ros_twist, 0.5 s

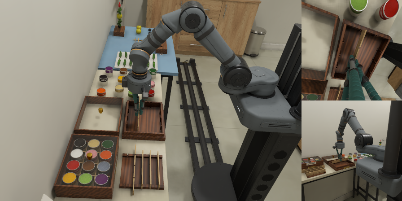R 576 34 57, -2 -3 -100, -49 -87 3, 9. Base. Camera 568 940 802, -4 -80 -60, -100 -1 7

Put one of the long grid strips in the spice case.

twist: {linear: {x: 0.001, y: 0.002, z: -0.017}, angular: {x: 0.00, y: 0.02, z: 0.00}}
gripper: {position: 0.000}
cmd_vel: {linear: {x: 0.000, y: 0.000}, angular: {z: 0.000}}
